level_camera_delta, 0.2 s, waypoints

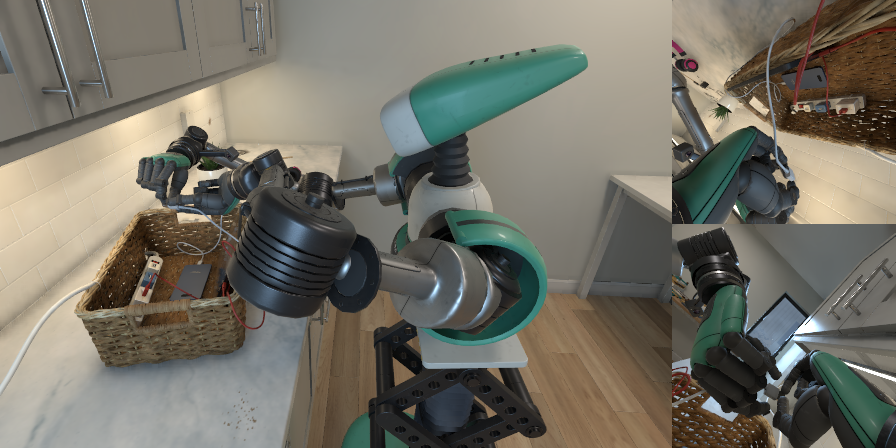R -332 310 654, -9 70 -71, 5 -71 -71, 0, tips 17 35 106, 19 54 108, 6 44 69, -10 41 61, -22 40 55. L -303 311 660, -99 4 -11, 6 -64 -77, 21, tips 15 -22 124, 15 -71 125, 7 -44 74, -10 -40 66, -22 -39 60. Base. Camera 1494, 0 47 88, 100 -1 0

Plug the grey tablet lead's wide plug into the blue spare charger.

R500500500t500504498i501495497m500500500r500501499l501500499 L500500500501500500496t500495500i500504500m499500499r500500499l500500499 B500500500
